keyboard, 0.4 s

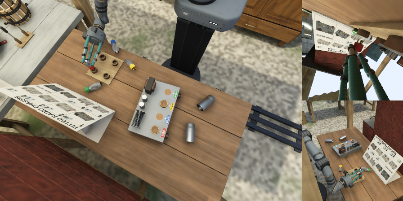R -388 726 454, -20 9 -98, 46 89 -1, 43. Base. Camera 820, -4 95 30, 100 4 0

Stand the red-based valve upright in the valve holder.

> a1 f10 w2 x11
